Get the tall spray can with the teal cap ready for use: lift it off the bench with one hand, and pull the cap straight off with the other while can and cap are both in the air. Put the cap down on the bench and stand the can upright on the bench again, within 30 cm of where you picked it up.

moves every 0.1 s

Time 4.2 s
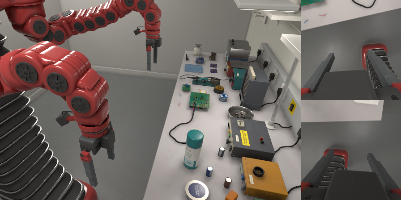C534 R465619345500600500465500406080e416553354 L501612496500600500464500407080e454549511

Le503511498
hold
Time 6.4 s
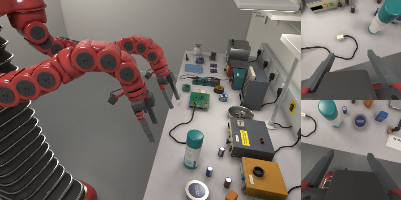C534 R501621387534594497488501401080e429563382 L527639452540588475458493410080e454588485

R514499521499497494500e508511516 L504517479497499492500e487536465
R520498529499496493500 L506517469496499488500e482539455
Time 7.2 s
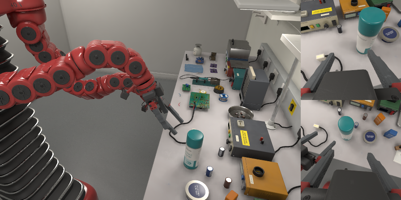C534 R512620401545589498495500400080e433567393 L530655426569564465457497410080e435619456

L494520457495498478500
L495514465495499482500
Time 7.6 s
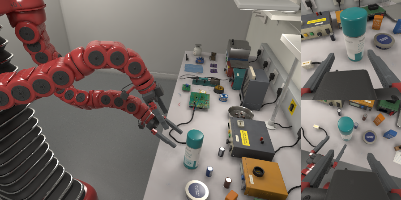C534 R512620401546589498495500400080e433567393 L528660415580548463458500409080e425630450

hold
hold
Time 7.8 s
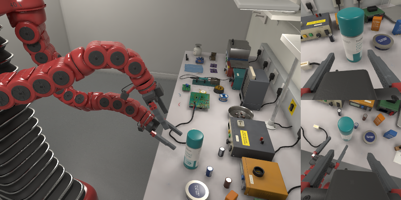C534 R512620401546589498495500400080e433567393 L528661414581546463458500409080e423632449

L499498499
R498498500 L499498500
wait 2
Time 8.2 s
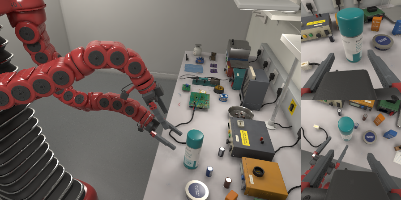C534 R512620401546589498495500400080e432567393 L528661414581546463458500409080e423632449

hold
R498498501 L498497501
R497497501
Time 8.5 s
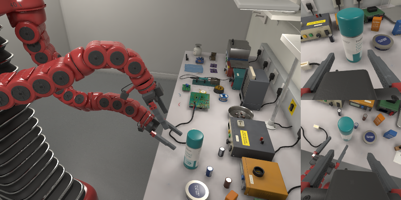C534 R512620401546589498495500400080e432567393 L528661414581546463458500409080e423632449

hold
R498498500
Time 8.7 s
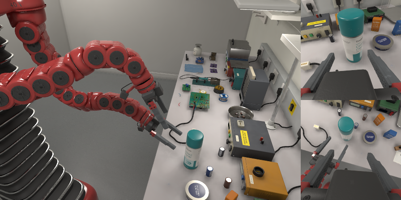C534 R512620401546589498495500400080e432567393 L528660415581545463458500409080e423632449

hold
hold
L505502497
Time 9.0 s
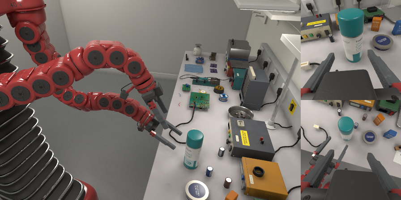C534 R512620401546589498495500400080e432567393 L528661414581546463458500409080e423632449

L512505493
L525512486
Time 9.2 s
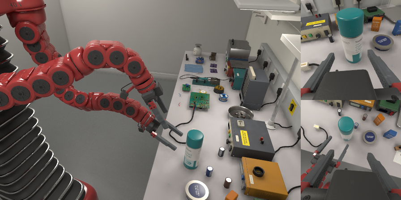C534 R512620401546589498495500400080e432567393 L529661413581546463458500409080e425632450

L534518481
L536520482
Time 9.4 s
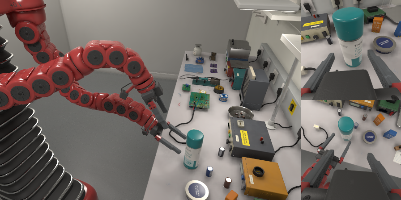C534 R512620401546589498495500400080e432567393 L534664410581546463458501409080e431632452

L534517486
L528512489
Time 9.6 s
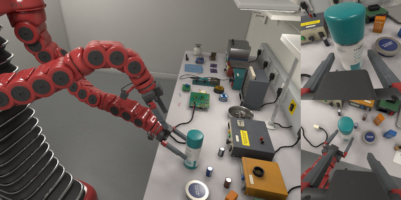C534 R512620401546589498495500400080e432567393 L540668406581546463458501409080e440631454

L523507492
L516502493
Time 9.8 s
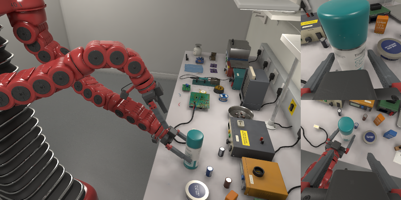C534 R512620401546589498495500400080e432567393 L545670405581545463458501409080e445628453

L510502496499500500500
hold
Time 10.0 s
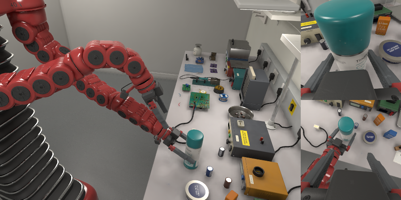C534 R512620401546589498495500400080e432567393 L547671404581545463458500409080e448626452

L501500500
hold
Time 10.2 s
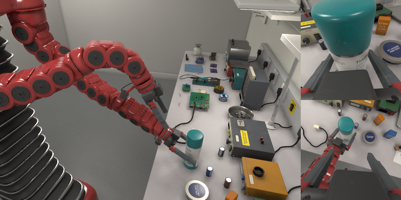C534 R512620401546589498495500400080e432567393 L547672404581545463458500409080e449626452

L499497501500500500472
hold
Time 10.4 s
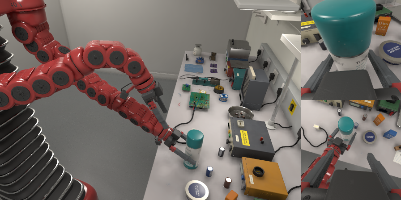C534 R512620401546589498495500400080e432567393 L548671403581545463458500409080e449626452

L499498501
hold
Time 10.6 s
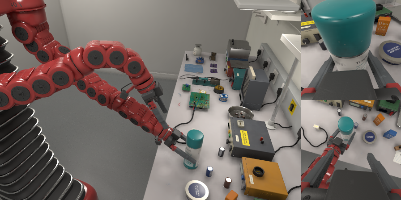C534 R512620401546589498495500400080e432567393 L548671403581545463458500409066e449626452

hold
hold
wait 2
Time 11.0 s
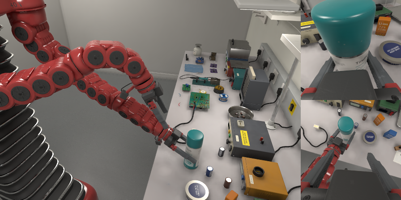C534 R512620401546589498495500400080e432567393 L548671403581545463458500409066e450626452

L498493501
L497487500
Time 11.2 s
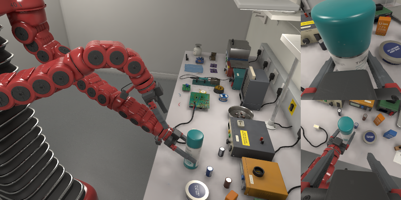C534 R512620401546589498495500400080e432567393 L548671404581545463458500409066e449626452

L494475499
L489465497
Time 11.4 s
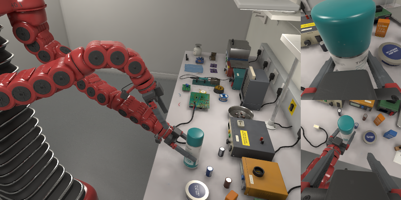C534 R512620401546589498495500400080e432567393 L547667403581546463458500409066e449625452

L479461496
L471463494
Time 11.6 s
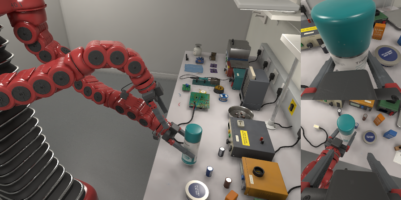C534 R512620401546589498495500400080e432567393 L544661403581546463458500409066e445625452

L464469492
L459478491
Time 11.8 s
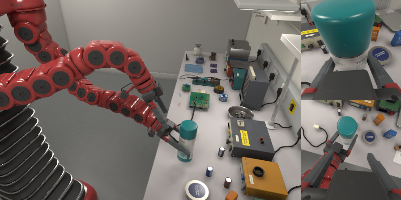C534 R512620401546589498495500400080e432567393 L538657401581546463458500409066e438626450

L457485491
L458489491
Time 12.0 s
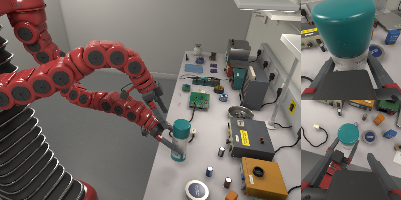C534 R512620401546589498495500400080e432567393 L531655400581546463458500409066e430627446

L465493493
L474495495
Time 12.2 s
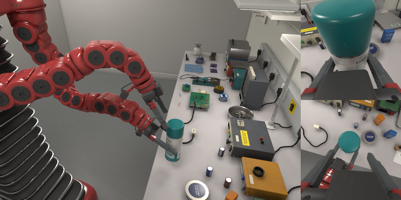C534 R512620401546589498495500400080e432567393 L525654399581545463458500409066e423628442

L485497497501500500500
hold
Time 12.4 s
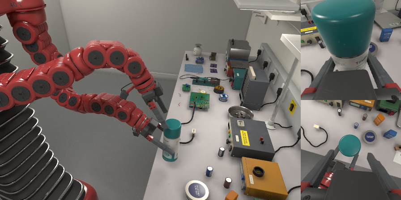C534 R512620401546589498495500400080e432567393 L523654399581546463459500409066e420628441

hold
L497498499
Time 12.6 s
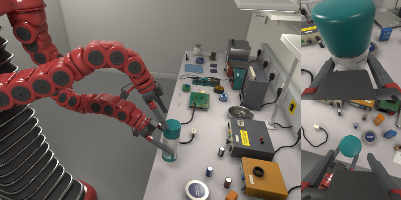C534 R512620401546589498495500400080e432567393 L523654399581546463458500409066e420628440

hold
hold
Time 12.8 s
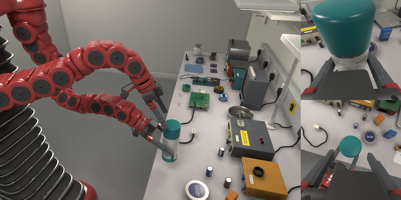C534 R512620401546589498495500400080e432567393 L523654399581546463458500409066e420628440

hold
R501504501
R504509501
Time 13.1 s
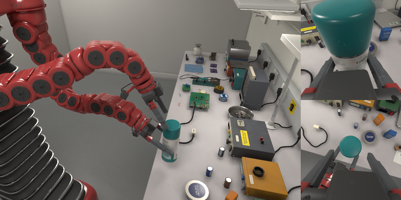C534 R512620401546589498495500400080e432567393 L523654399581546463458500409066e420628440

R508517502500499500500
R511521501
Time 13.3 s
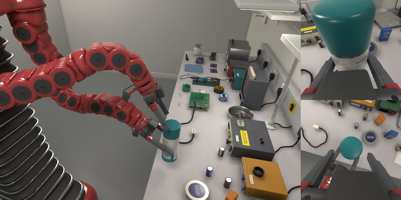C534 R513622401546589498496500400080e433568394 L523654399581546463458500409066e420629440

R511523500
R511521501
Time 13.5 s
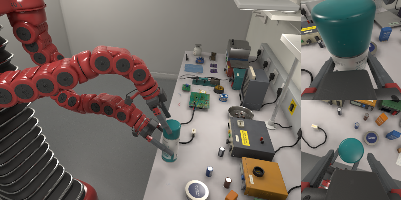C534 R516627401545589498496500400080e435569394 L523654399581546463458500409066e420629440

R509518501
R507517501
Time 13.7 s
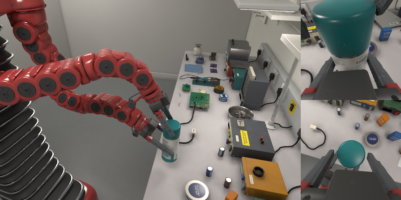C534 R518630401545589498496500400080e437569395 L523654399581546463458500409066e420629440

R506512501
R503509500
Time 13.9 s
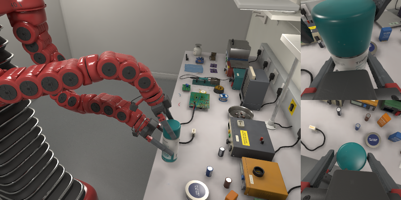C534 R520633401546589498496500400080e438570396 L523654399581546463458500409066e420629440

hold
hold
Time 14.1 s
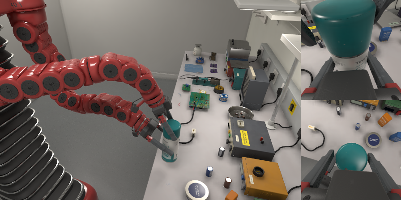C534 R520634401545589498496500400080e439570396 L523654399581546463458500409066e420629440

hold
R498498501500500500472
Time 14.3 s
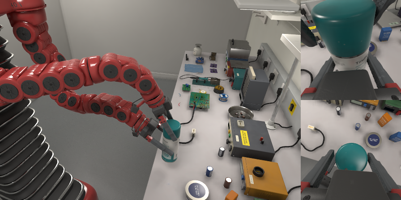C534 R520634401545589498496500400080e439570396 L523654399581546463458500409066e420629440

hold
hold
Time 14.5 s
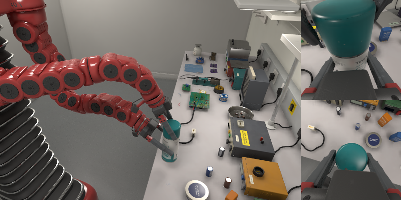C534 R520634401545589498496500400066e439570396 L523654399581546463458500409066e420629440

hold
hold
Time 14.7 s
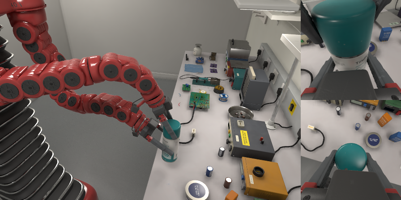C534 R520634401545589498496500400066e439570396 L523654399581546463458500409066e420629440

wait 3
R498497501e502504501 Le503500501
R498495501e502508501 Le503500501
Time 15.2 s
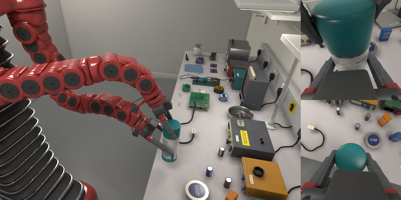C534 R520634401545589498496500400066e439570397 L523654399581546463458500409066e420629440

R498493501e502509502 Le503500501
R498490501e502507503 Le502500500
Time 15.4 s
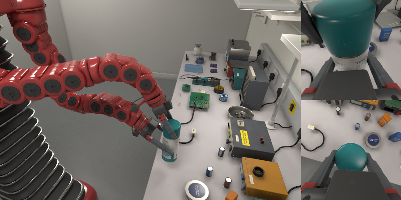C534 R520634401545589498496500400066e439572397 L523653399581546463458500409066e420628440

R498486501
R497485501
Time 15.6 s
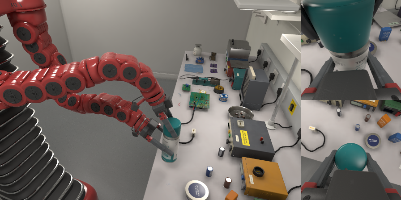C534 R520632401545589498496500400066e439573397 L523654399581546463458500409066e420628440

R497484500
R498482499
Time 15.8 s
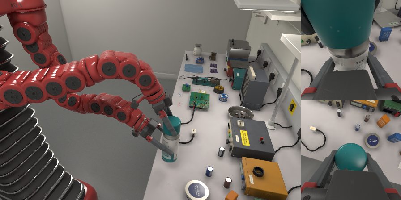C534 R520630402545589498496500400066e439572397 L523654399581546463458500409066e420628440

R498479499
R498477500
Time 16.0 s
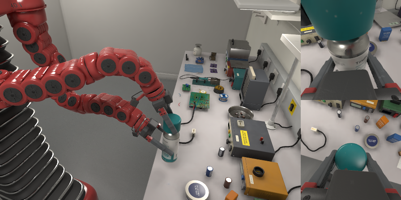C534 R520627401545589498496500400066e439570397 L523654399581546463458500409066e420628440

R498478501
R498482501
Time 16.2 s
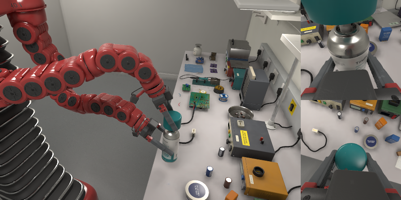C534 R520623401545589498496500400066e439568397 L523654399581546463458500409066e420628440

R498488501
R498494500
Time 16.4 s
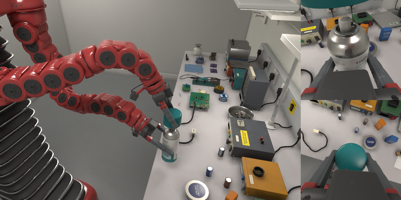C534 R520621401545589498496500400066e439566397 L523654399581546463458500409066e420628440

hold
hold
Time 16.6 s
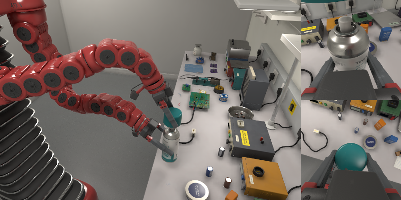C534 R520620401545589498496500400066e439565397 L523654399581546463458500409066e420628440

hold
R496501494 L500499505
R494505485500501500500 L502502511
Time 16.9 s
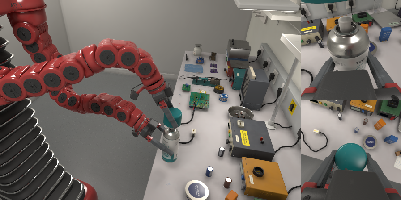C534 R520621401545589498496500400066e439566397 L523654399581546463458500409066e420629440

R490513471500502500500 L505512518499500499500
R488521460500503500500 L506521520
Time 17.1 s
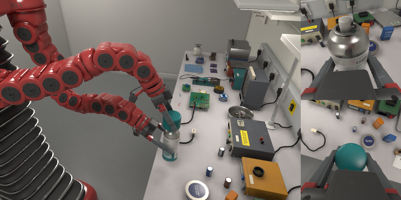C534 R519622397545589498495500400066e438569395 L524655401581546463458500409066e420630442

R486530453500504500500 L504523517
R486538452500504500500 L502518510
